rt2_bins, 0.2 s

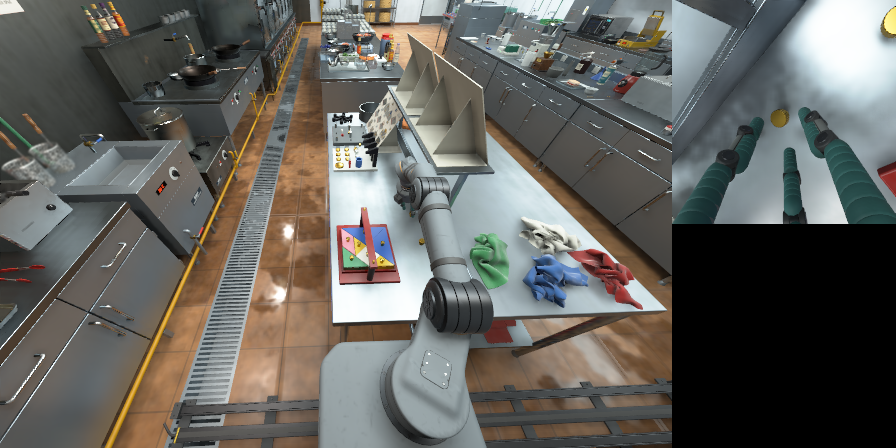R 768 -213 886, 23 -33 -92, -97 -4 -23, 52. Base. Camera 20 167 1636, 66 -2 -75, -3 -100 0

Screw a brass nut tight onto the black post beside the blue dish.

0 130 126 126 127 128 129 152 128 128 128
